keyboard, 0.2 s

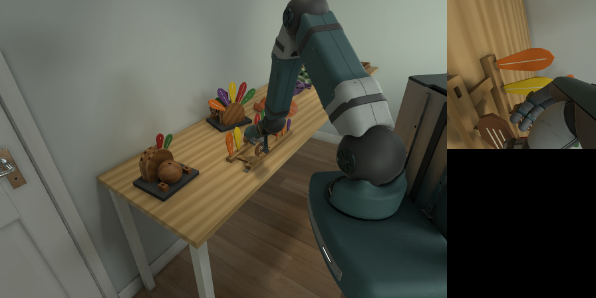R 109 563 971, 32 81 50, -80 -5 59, 20, tips 15 29 124, 24 64 126, 6 64 125. Base. Camera 653, -4 52 86, 100 7 0

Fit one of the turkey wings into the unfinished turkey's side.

> f16 s1
